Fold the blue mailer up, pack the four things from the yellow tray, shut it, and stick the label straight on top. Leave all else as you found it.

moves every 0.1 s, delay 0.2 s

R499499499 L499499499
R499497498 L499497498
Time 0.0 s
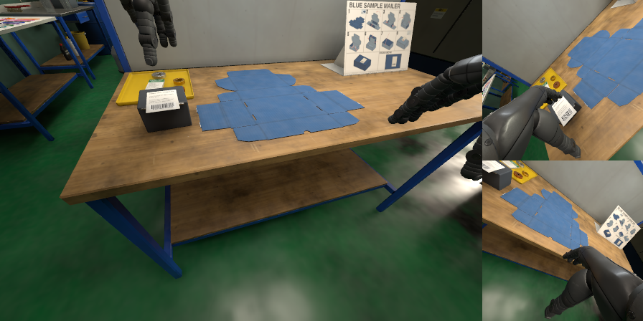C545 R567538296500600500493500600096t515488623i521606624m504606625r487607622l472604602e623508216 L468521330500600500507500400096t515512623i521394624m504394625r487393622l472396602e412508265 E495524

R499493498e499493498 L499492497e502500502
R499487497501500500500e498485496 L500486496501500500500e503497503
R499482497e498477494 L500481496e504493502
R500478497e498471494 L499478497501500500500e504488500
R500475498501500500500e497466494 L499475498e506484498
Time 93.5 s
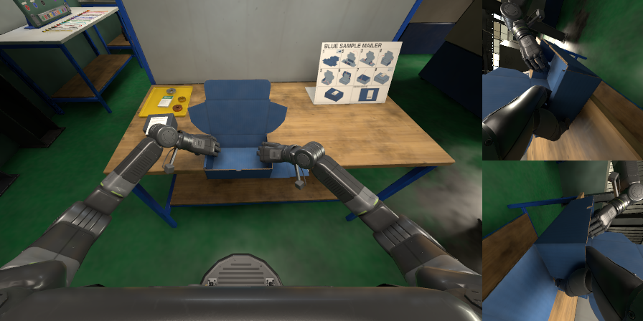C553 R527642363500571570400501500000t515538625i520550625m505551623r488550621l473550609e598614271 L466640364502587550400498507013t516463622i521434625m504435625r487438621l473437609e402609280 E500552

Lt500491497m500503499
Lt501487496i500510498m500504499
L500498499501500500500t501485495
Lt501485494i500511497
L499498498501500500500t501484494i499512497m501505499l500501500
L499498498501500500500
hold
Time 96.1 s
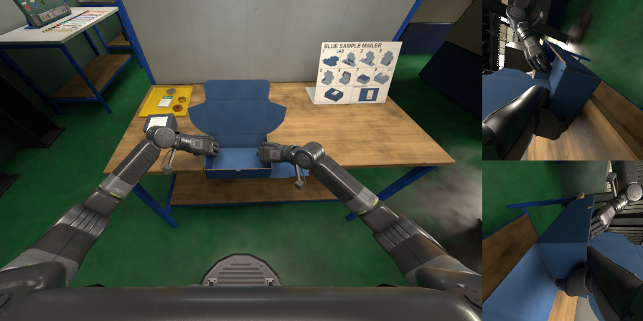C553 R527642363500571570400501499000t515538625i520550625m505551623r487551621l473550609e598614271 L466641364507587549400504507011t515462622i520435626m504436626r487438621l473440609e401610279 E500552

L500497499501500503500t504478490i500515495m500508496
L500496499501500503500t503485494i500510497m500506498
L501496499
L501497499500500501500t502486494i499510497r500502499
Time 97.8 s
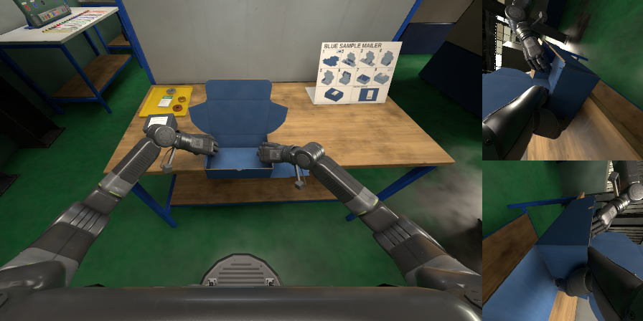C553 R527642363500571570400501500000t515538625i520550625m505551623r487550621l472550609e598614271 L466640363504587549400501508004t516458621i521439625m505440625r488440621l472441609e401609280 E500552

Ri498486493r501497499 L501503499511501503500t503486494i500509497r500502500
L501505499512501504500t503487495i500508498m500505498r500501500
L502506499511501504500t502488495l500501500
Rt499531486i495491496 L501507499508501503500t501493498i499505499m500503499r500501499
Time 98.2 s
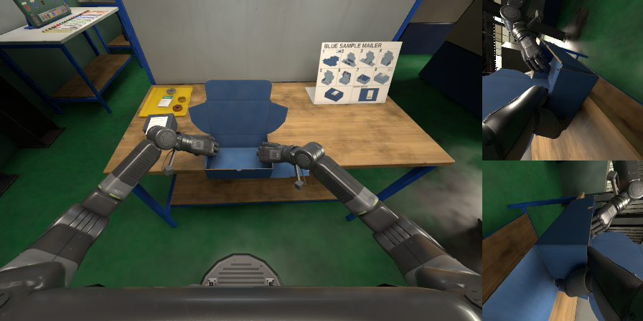C553 R527642363500571570400501500000t515538625i522549625m505550622r487550621l472549608e598614271 L466640364502583555400498508004t516459622i521439625m504440625r488441621l473442609e401610278 E500552

L501511499t502490496i499506498
L500511499t502488496m500504499
Rt500529487i498484492l502500500 Lt502486495i500507498m500504498
Lt503487495i500506498
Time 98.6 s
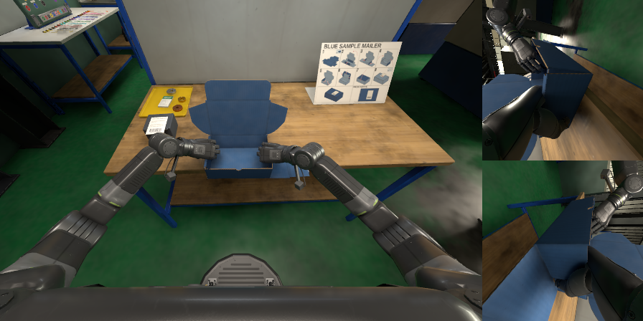C553 R527643363501571570400501500000t515538625i522550625m505551623r488550621l472550608e598614271 L466641364500577564401493508005t516460622i521439625m504440625r488441621l473442609e400611275 E500552

Ri499482491
hold
Rl499500500 L500512500
L500515500
Ri498484492 L500518499t501490496i500509497
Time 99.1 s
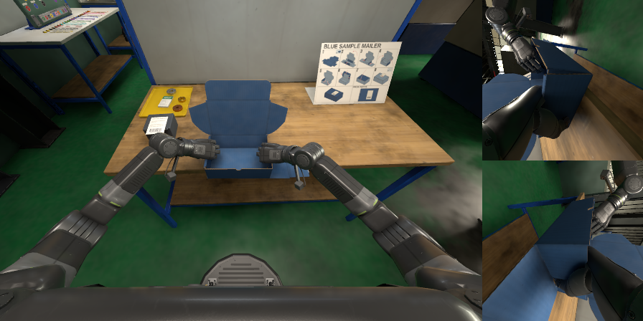C553 R527643363501571570400501500000t515538625i521550625m505551623r488550621l474550609e598614272 L466641365500577564401493508004t515459622i521439625m504441625r488441621l473443609e400611276 E500552

L500519499
L499520500
hold
Ri497485493
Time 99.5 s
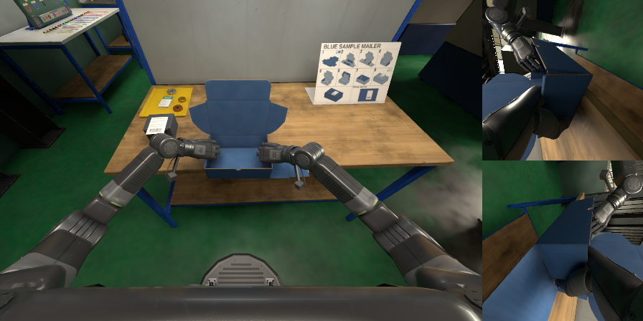C553 R527642363501571570400501500000t515538625i522550625m505551623r488550621l473550609e598614272 L466642365500577564401494508005t515461622i521441625m504441624r488442621l473443609e400612276 E500552

hold
hold
R500500502i498484492
hold
Ri498483491
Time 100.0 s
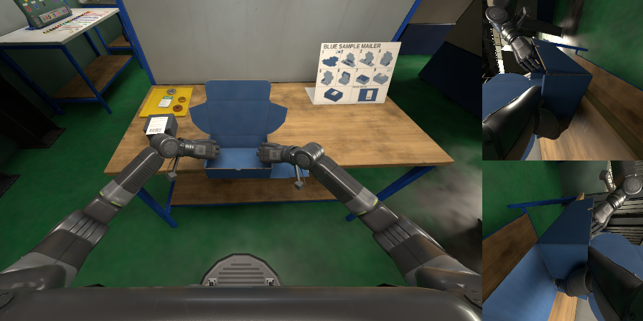C553 R527642363500571570400501500000t515538625i521550625m505551623r488550621l473550609e597614272 L466642365501577563400494508005t514461622i521441624m504442624r488442621l473443609e400612276 E500552

hold
L498517500t502491497i500505498m500502499
Ri498484492 L498512500t501497499i500502500m500501500
L498507500t500501500i500499500m500499500r500499500l500499500
L498501500t500501500i500499500m500498500r500498500l500498500
Ri500482491m500495498 L499496500t500502500i500498500m500498500r500497500l500497500
Ri500481490 L499496500t500502500i500498500m500497500r500497500l500497500
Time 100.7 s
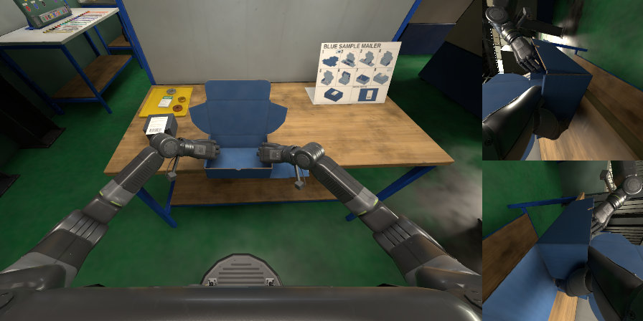C553 R527643363501571570400501500000t515538625i519550625m505551623r488550622l473550609e598614272 L466642365500578563401494508006t514462622i521440625m504441624r488442621l473442609e400611276 E500552

Lt500507500i500494500m500494500r500493500l500493500
Ri499482491 L500498499t500508501i500492500m500493500r500493501l500492500
Ri498484492m500496498 Lt501508502i500494501m500495501l500492500
Li500498501m500497501r500497501l499494500
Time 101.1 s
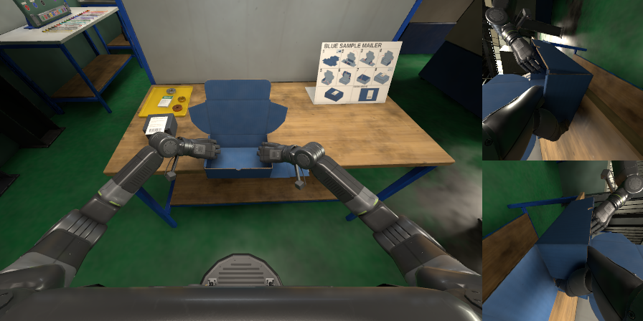C553 R527642363501571570400501500000t514538625i521550625m505550623r488550622l472550609e598614271 L466641364500577564401493509013t514465623i521437625m504437624r488437621l473438609e400611275 E500552

Lt501503501i500501500
Ri497485493 Lt500502500
hold
Lt500501500
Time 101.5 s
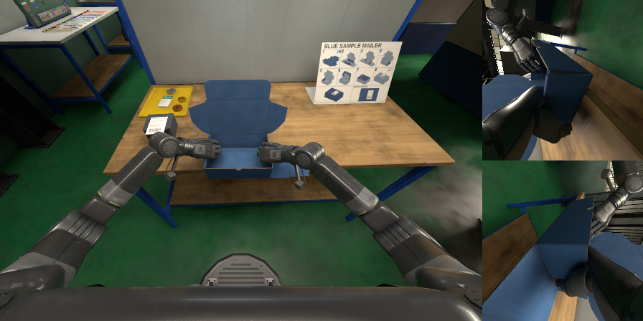C553 R527642363501571570400501500000t515538625i522550625m504550623r488550622l473550609e598614271 L466641364500577564401493509027t515474624i521432625m504432625r488431622l472429609e400611275 E500552

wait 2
Lt500506500i500494500m500494500r500494500l500495500
L501500500t500511500i500488500m500488500r500489500l500489500
Lt500516500i500484500m500486500r500485500l500484500
L500499500500500499500t500518500i500483500m500484500r500483500l501487500
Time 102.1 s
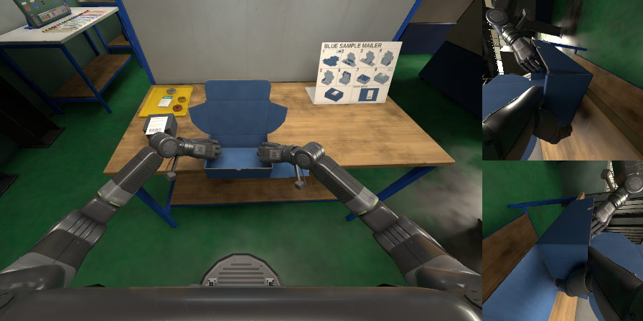C553 R527642363501571570400501500000t515538625i522550625m504551623r488550622l473550609e598614271 L466641364500577564401493509030t515476624i521431625m504431625r488430622l472428609e400611275 E500552

L500496499498500498500i500488500m500488500l501492499
Rt500528488i497484492l499500500 L500492499496500497500
L500489499494500496500l500497499
L500486498493500496500
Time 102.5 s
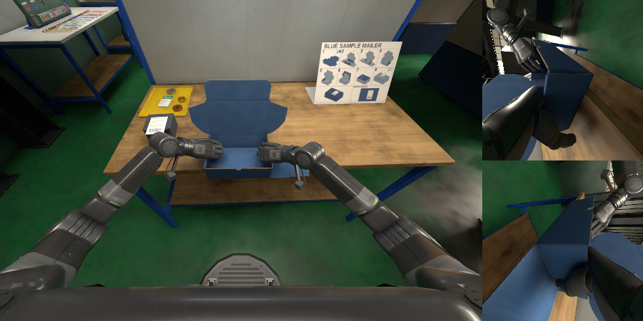C553 R527642363501571570400501500000t515538625i522550625m504551623r488550621l473550609e598614271 L466641364501578563401494509068t515495625i521411625m504412625r488411622l473410609e400611275 E500552

Rl501499500 L501474495492500497500
L503461492490500499500
L511457490489499500500
L521466489487497501500
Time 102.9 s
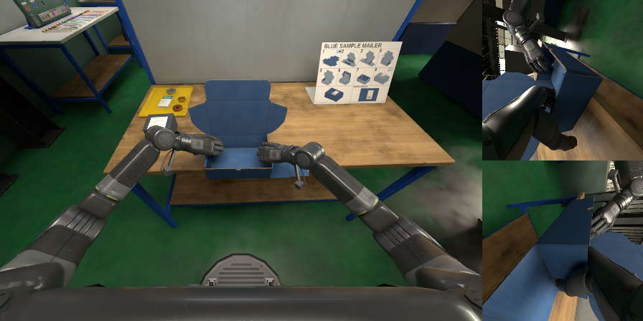C553 R527642363501571570400501500000t515538625i523550625m504550623r488550621l472550609e598614271 L467637363504582557400499509073t515498624i521409625m504410625r488409622l473408608e400609278 E500552

L537482490486495501500
L546498491486494501500
L543516493489495500500
L531529495493496500500
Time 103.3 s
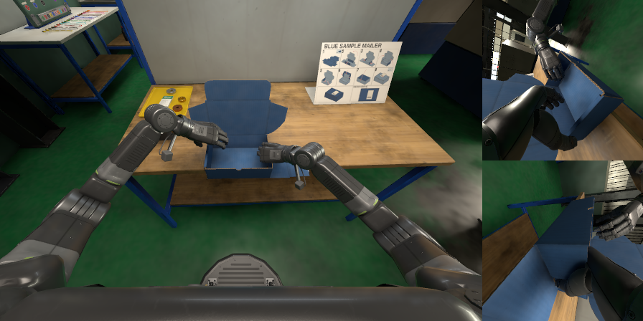C553 R527643363501571570400501500000t515538625i523550625m504550623r488550621l473550609e598614271 L474623359502591542400500505073t515498624i521409625m504410625r488409622l473407608e404603287 E500552

L516542497497498500500
L505547498499499500500
Rl499500500 L499544498
L499533499
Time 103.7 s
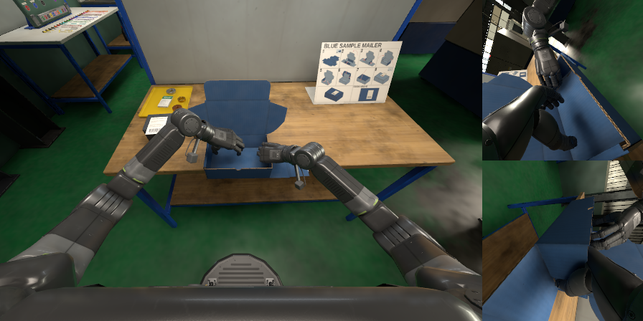C553 R527643363501571570400501500000t515537625i523549625m504550623r488550621l473550609e597614271 L487633357500595531400500500073t515498624i521409625m504410625r488409622l473407608e413607290 E500552

L500518499
hold
L498512500
Lt502499500i502497501
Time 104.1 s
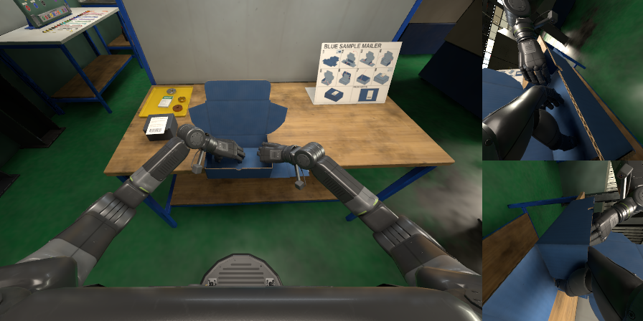C553 R527643363501571570400501500000t515537625i523550625m504550623r488550621l472550609e598614272 L488644357502595531400502500072t514498624i520411625m504410625r488409622l473407608e414611287 E500552

hold
Re495507495
Re485517490 Li502496500
R499499500e475524486 Lt502499500i503496500
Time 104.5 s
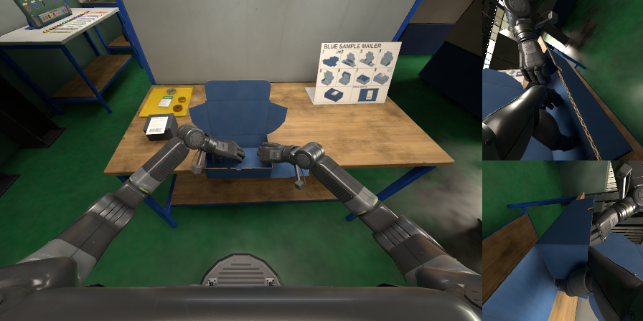C553 R527643363501571570400501500000t515537625i523550625m504550623r488550621l472550609e598614272 L487644357502595532400503500072t514497624i520411625m504410625r488409622l473407608e414611287 E500552

Re469525485
Re465524485 Lt503499501i503495500
Rt501529488i496484492l501499500e463523486
Re461521487
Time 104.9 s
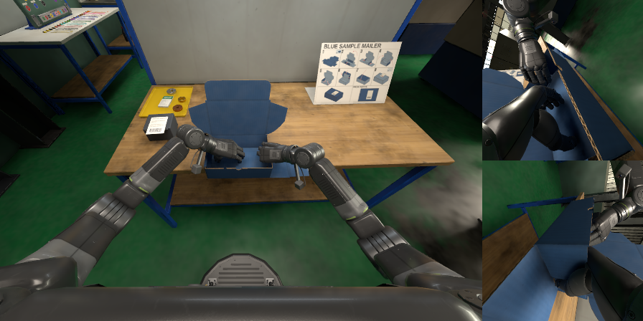C553 R527643363500571570400501500000t515537625i523550625m504550623r488550621l472550609e590621268 L487644357502595532400503500072t515497624i521411625m504410625r488409622l473407608e414611287 E500552

Re458518488
Re461514490 Li503495500
Li503494500
hold
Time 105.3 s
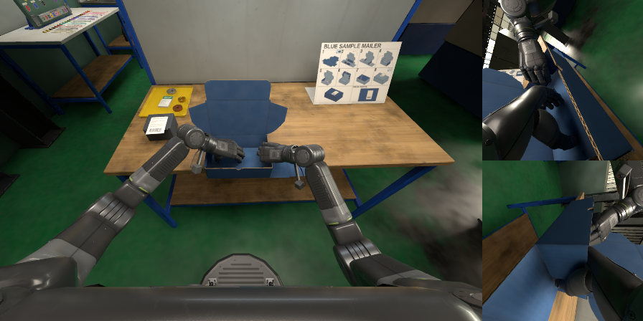C553 R527642363500571570400501500000t515537625i523550625m504550623r488550621l472550609e575629264 L487644357502595532400502500072t515497625i521411625m504410625r488409622l473407608e414611287 E500552

hold
Ri496483491m500495497 Lt502500500
hold
Rt500523491i497486493m500496498 Li502494500
R500498499496500500500t500509497i499495498m500499499r500499500e505497506
R500497498491500500500t500499500i502500500m500501500r500501500l500501500e511492514 Lt502501500i502493500
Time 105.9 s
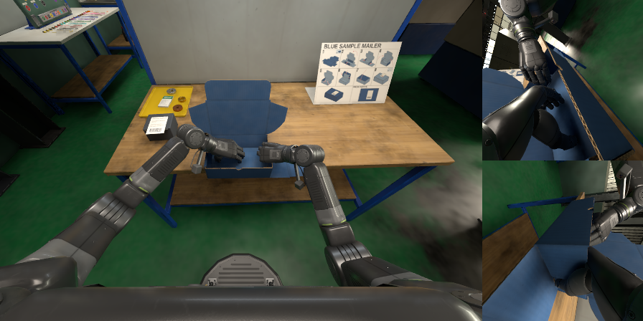C553 R527642363501571570400501500000t515537625i522550625m504550622r488550621l472550609e569631263 L487644357502595532400502500072t515497625i521410625m504410625r488409622l473407608e414611287 E500552

R500496498487499501500t501499500i503501500m500501500
R499496498485499501500t501499500i501502500m500502500r500502500l500503500 Lt503501499
R499496499485499501500t501499499i501502499m500503500r500503500l500503500
R499494499486500500500t500496499i501506500m500506501r500507500l500505500 Li502493499
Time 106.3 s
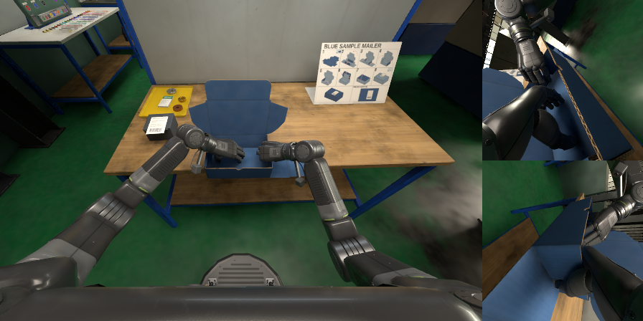C553 R527642362501578563400501499001t514535626i523551625m504551623r488551622l472550609e572628267 L487644357502595532400502500071t515496625i521410626m504410625r488409622l473407608e414611287 E500552

R500479496490500500500t500491499i500512501m500512502r500513500l500515500 Lt502501500
R500462492t500488500i500515501m500513502r500516500l499517500 Lt502502500
R502449488t500487499i499516500m500515501r500518500l500518500
R503448486500500501500t500491500i498512500m500513501l500511500 Lt502502501
